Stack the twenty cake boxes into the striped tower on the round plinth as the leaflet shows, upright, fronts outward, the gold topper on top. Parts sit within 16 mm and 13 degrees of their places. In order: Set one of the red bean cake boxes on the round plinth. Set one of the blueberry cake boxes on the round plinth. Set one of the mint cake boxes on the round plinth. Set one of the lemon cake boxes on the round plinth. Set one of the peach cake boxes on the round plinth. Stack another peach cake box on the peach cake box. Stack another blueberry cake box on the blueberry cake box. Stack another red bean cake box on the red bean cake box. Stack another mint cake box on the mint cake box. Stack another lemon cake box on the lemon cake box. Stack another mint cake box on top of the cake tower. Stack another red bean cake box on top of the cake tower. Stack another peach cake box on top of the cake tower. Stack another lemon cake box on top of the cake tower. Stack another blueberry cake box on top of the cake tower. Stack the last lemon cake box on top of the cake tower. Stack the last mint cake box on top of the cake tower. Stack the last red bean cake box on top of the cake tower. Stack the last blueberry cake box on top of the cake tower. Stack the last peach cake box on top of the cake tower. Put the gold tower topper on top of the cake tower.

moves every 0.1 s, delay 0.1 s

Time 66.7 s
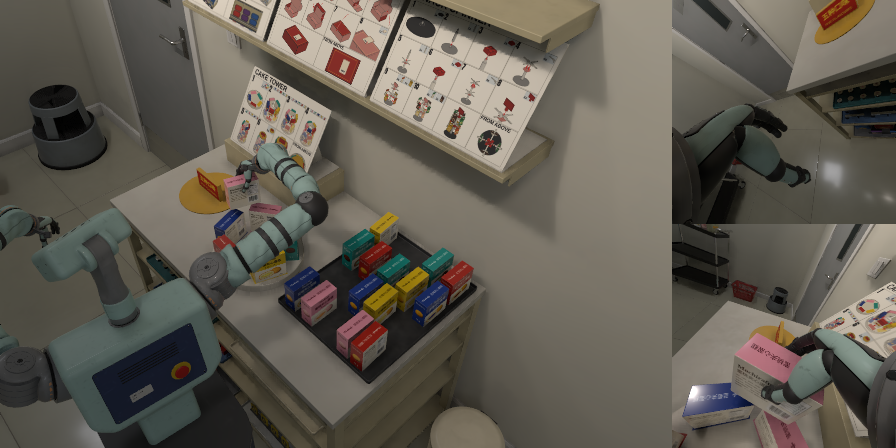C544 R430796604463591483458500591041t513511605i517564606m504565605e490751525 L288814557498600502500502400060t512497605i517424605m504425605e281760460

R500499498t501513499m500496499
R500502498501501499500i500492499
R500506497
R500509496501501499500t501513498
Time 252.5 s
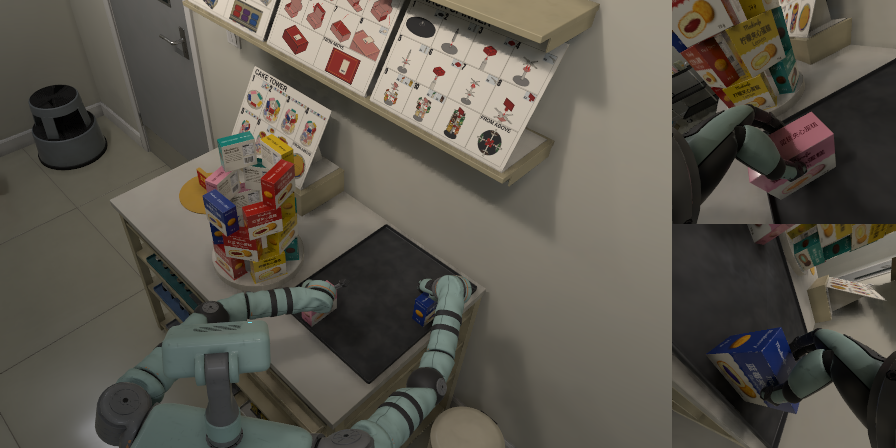C544 R578833519530591528431500572044t513511605i517567606m503567606e559798423 L494833519529591528569500427043t513488604i518433605m504432605e430783458

Rt502514498i500490498m501493498 L499501499t501473493i499519497
Rt503526494i500483496m501489497 Lt501472492i499522495m500511498
R499499499t503529493i500481496m501489497
Ri500481496m500488498 Lt501475493i499520496m500510498
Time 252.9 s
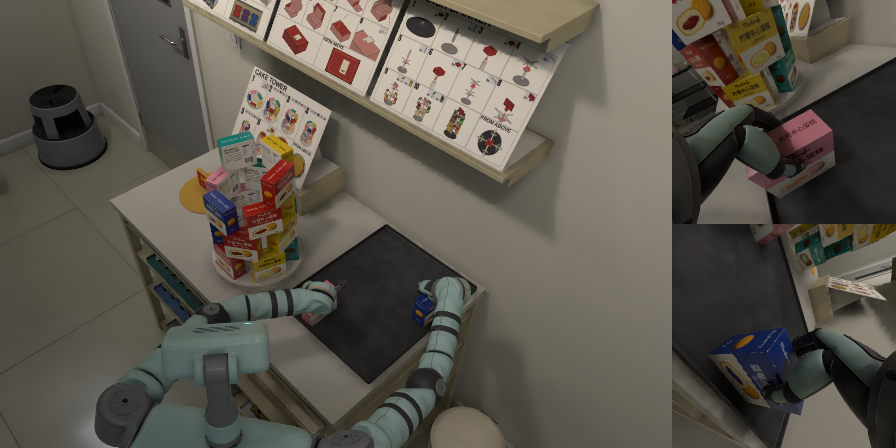C544 R578834519530591528431500572040t513513604i518565605m504565605e558799423 L495834519529591528568500427039t514485604i518433605m504433605e430784458

Rt502524495i500483497m500489498 Lt501479495i499515498m500508499
R499496498t502521495i500485497m500490498 L499499499t500482496i499513498m500506499
R499492498t502518496i499488498m500492498 L499494499t500484497i500512499
R499478499t502515498i499490499m500494499 L498480499t500486497i500511498m500505499e500488502
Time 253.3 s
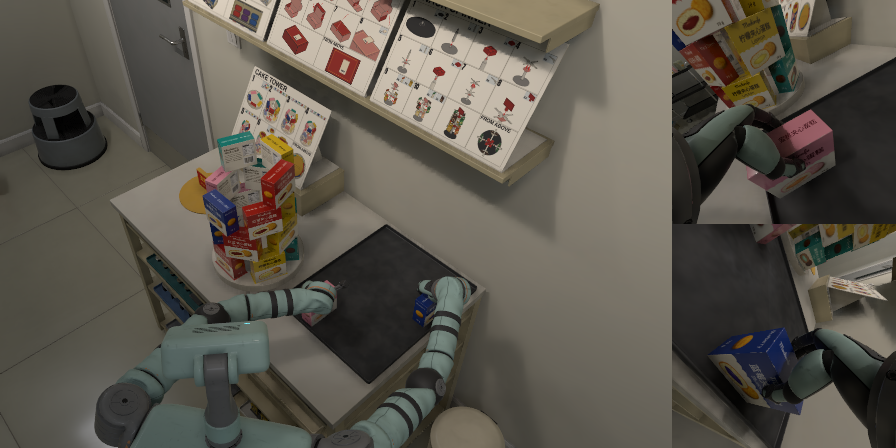C544 R578834519530591528431501572040t513512604i518564605m504565605e559799423 L495833519529591528568500427040t513485604i517433605m504433605e430783458

R498462499t501512498i499492499m500495499 L498463499t500486498e499479503
R497445498501500500500t501511499i500493499 L498446497t500487498i500511499e499473503
R497435496t500510499i500494499m500496499 L497435497t501485498e499469502
R494431495500501500500 L496431496500503500500t502483497i499511499e496467502
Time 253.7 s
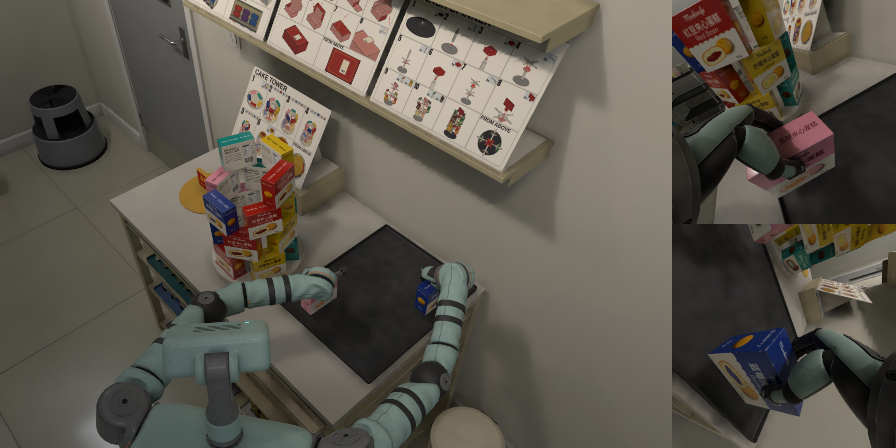C544 R578812519530591528431500572041t514511605i517564605m503565605e561790424 L494812519530591528569500427041t512487605i518434605m504433605e428771460

R489430494t500513498i500493499 L494431493500508500500i499511498e490467504
R477430489500502500500t500515498i500492499m500495499 L488431487500516500500e472468507
R465430482500504500500t500516498i500491499 L482430480499525500500
R457430477500505500500m500494499 L477430474499533500500
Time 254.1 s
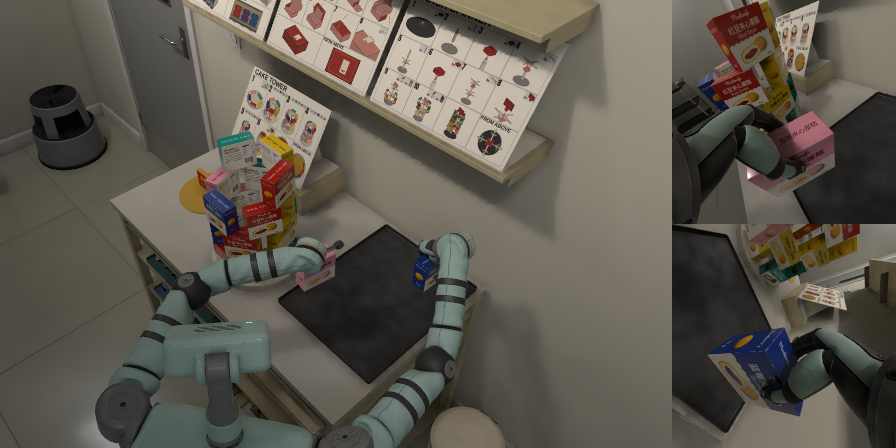C544 R570782514531591527434500575041t513511604i518565605m503565605e562779425 L491782513535591520549500413041t512486605i518434605m504433605e415757463

R452430474500505501500 L474431471500537500500
R450430474499506501500t501515498 L474431471500539500500
R450431474499506501500 L475431471499539500500
R450436474500505501500t501513498 L476435471499539500500
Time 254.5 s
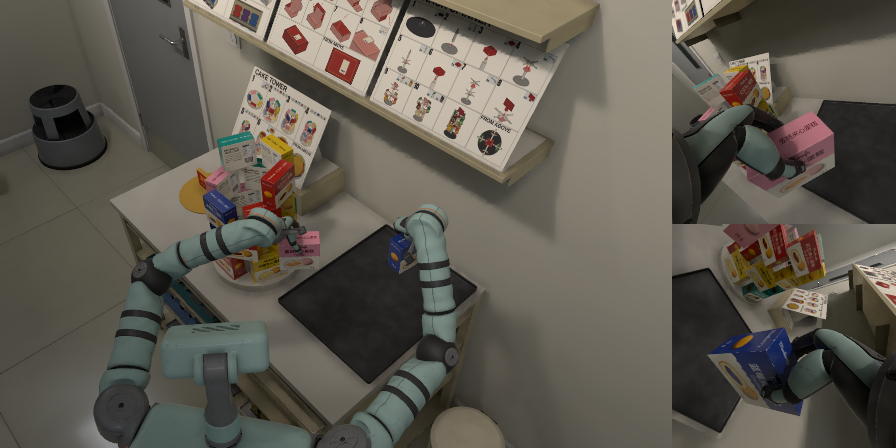C544 R549752503533591524441500581041t514512605i518565606m503565606e561764426 L480753500540592498494500400041t512486605i518434605m504433605e397748463

R450441474500505501500i500492499m500495499 L477440471499539500500
R450449474499506500500 L479449474499536500500
R450458474499506500500t500513499e479464502 L481458477500531499500e503492497
R451469474500506501500 L484469480500526499500
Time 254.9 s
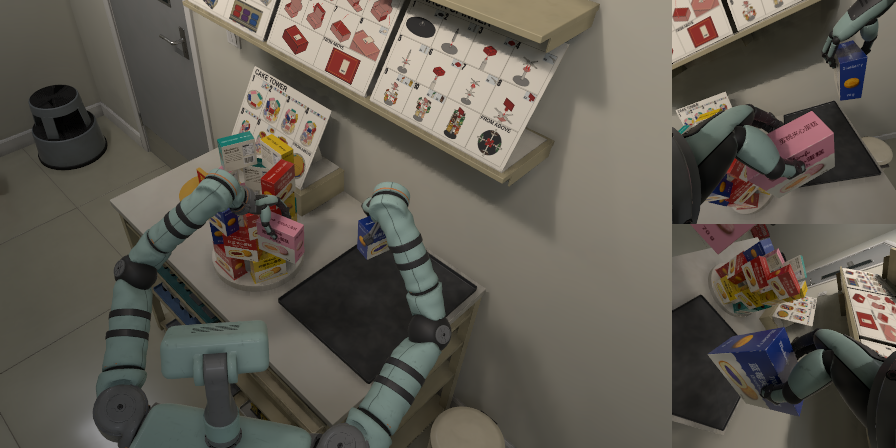C544 R528730491536591521449500586041t514511604i518565606m503565606e553745427 L471730488534592478444501417041t512486605i518434605m504433605e393743461

R452478474500505501500 L488479485499521500500
R455488475500505500500 L492488489499515500500
R459494477500505501500 L495495492500509500500
R465497481500504501500 L497498496500504500500
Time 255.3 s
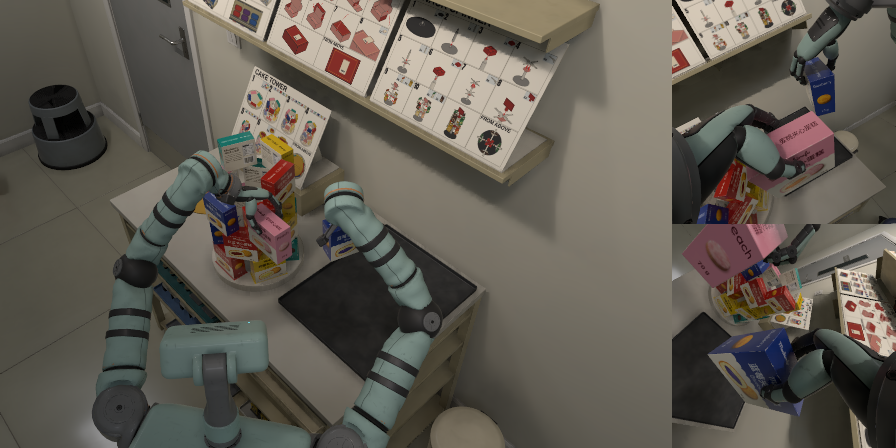C544 R508725481537591518456500590041t514511605i518565606m503565606e548734424 L467725482528591471426500433041t512486605i518434605m504433605e394741460

R472498485500503501500 L499498498
R480499489
R486499491499501500500
R492499494
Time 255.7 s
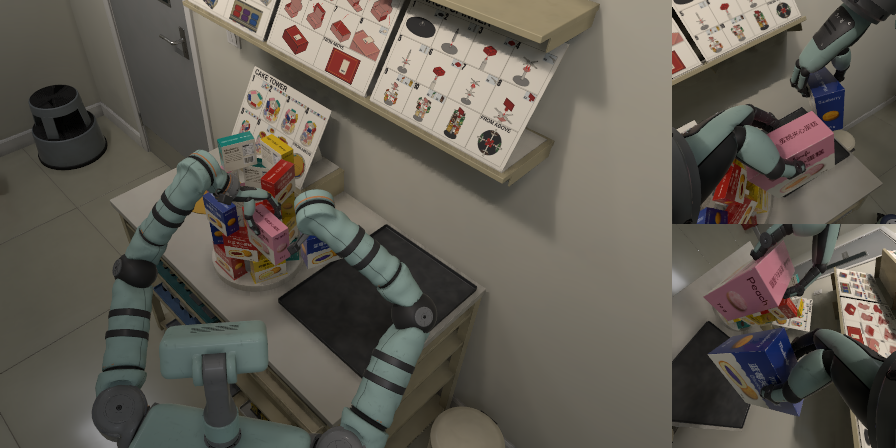C544 R499725476538591517459500591041t514511605i518565606m503565606e544729423 L467725482527591470426500433041t512486605i518434605m504433605e394741460

Lt503482496
R499498498
hold
hold
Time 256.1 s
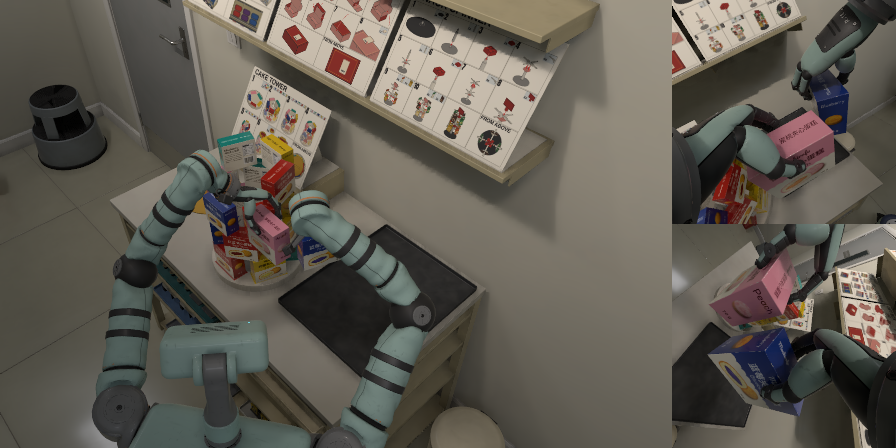C544 R498725475538591516459500591041t514511605i518565606m503565606e544728423 L467725482527591470426500433040t514486604i518433605m504433605e394741460

hold
hold
R501499499 L500499498
L501499498
Rt499513498
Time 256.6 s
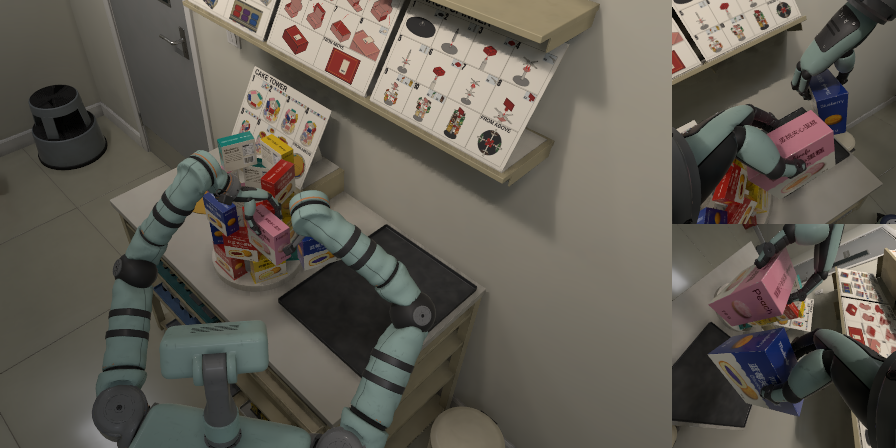C544 R498725475537591516459500591041t514511605i518565606m503565606e544728423 L467725482527591470426500433040t514486604i518433605m504433605e394741460

L500498498t500483497m500505500
hold
hold
R500498498 B500501499
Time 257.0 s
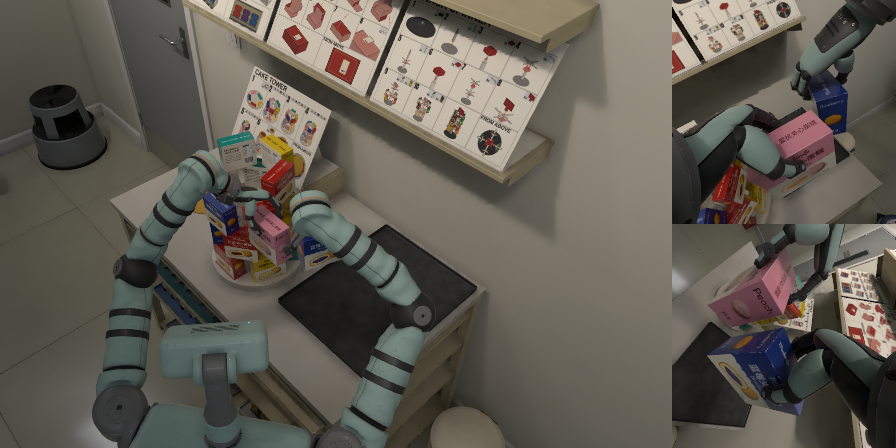C544 R498725475537591516459500591041t513511605i518565606m503565606e544728423 L467725482527591470426500433040t513486604i518433605m504433605e394741460

B502505497
Lt502484497 B504512494
R497499500 B506518490
B508524487
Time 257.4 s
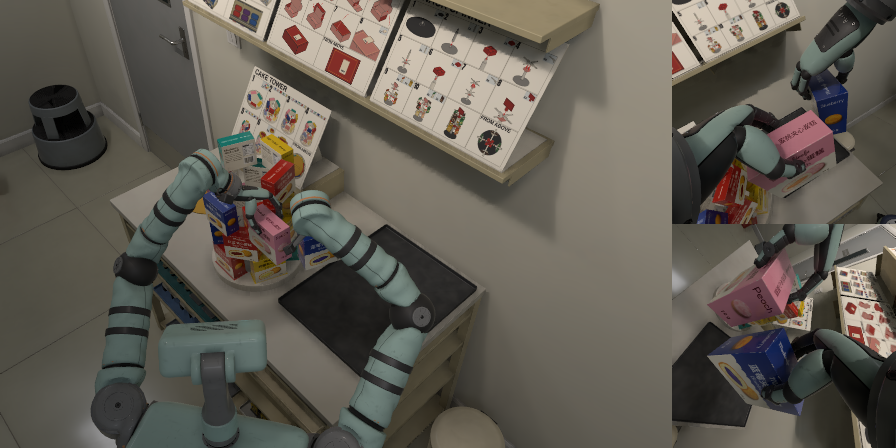C544 R497725476537591516461500592041t513511605i518564606m503565606e541728424 L466725484526592470424500435040t513486604i518433605m504433606e391741464

B510529485
B511535481
B513540478
Lt501485497i500511499m500504499 B515545476
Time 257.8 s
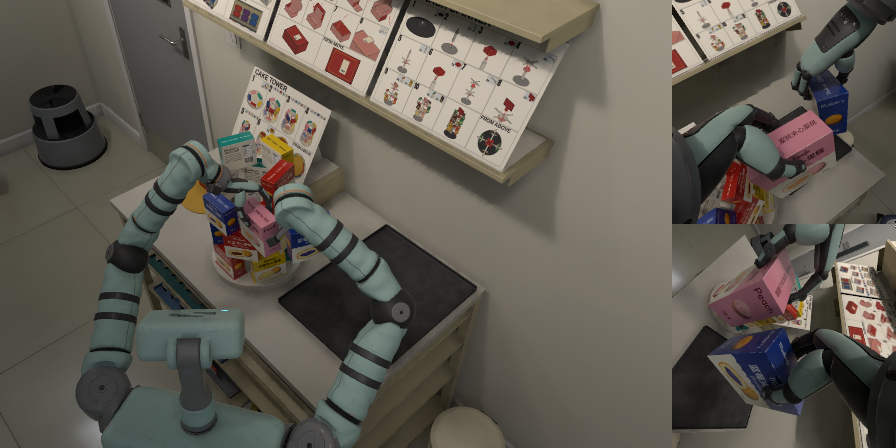C544 R490725481538591514465500594041t513511605i518564606m503565606e534728425 L460725490525591468421500438040t513486604i518433605m504433606e386741471

B517549474
B518553471
Lm500505499 B520557469
Lt501484497i499512498 B521560468
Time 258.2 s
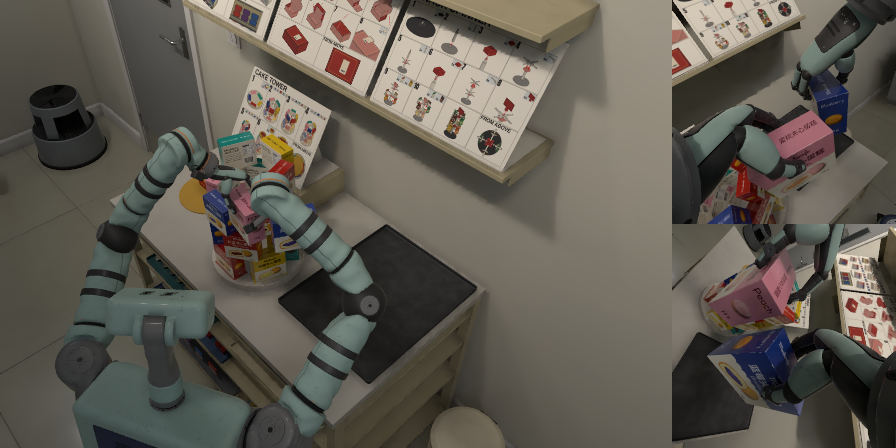C544 R479725491539591510475500597041t513511605i518564606m503565606e515728432 L449725502522591466416500446041t513486604i518433606m504433605e373741493

B522563467
B523565465
Rt501512499 B523566464
B523567463
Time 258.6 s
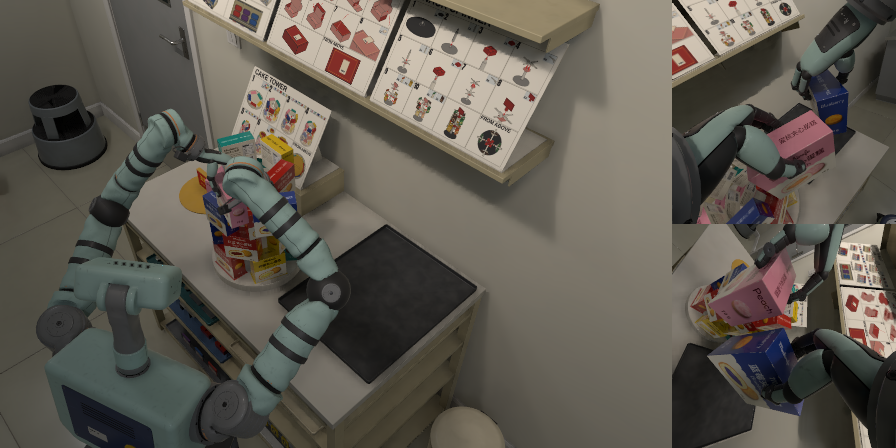C544 R468725501540591506484500599041t513511605i518564606m503565606e502728438 L440725515519591464411500454040t513486604i517433605m504433605e365741510

B524568463
Rt501514498 B524568464
B524567464
B523566464
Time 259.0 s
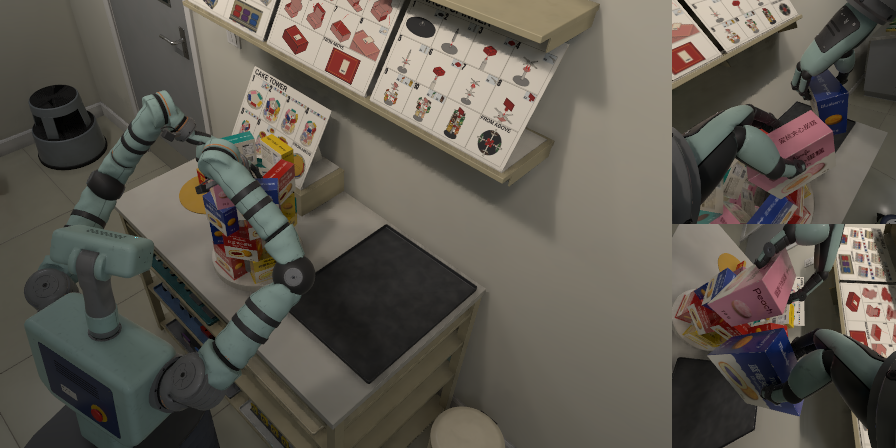C544 R455725517541591501496500600041t513511605i518564606m503565606e479728451 L429725535514591462406500466040t513486604i517433605m504433605e354741542

B522564465
B522562467
R500498497501500500500t501512499 B521559469
B519556470
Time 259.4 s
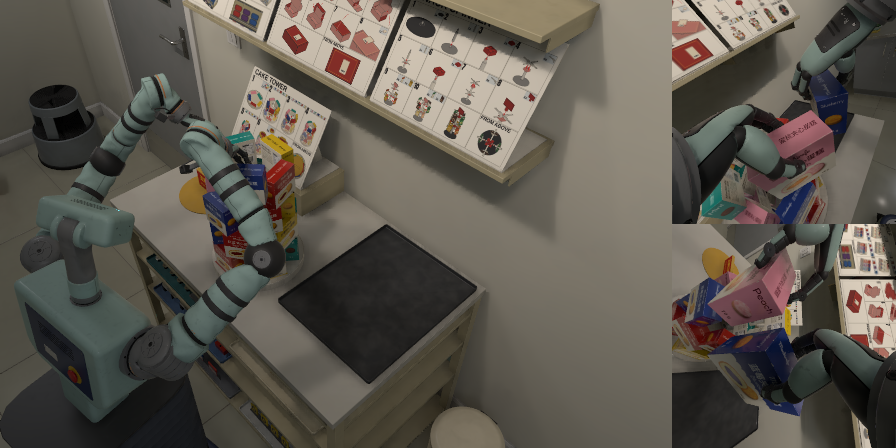C544 R447725531541591497507500600041t514511605i518565606m503565606e464728463 L423725551510591461403500476040t513486604i517433605m504433605e348741566

B518552472
Rt500513498 B517548474
B515543476
Lt500484497 B513538479
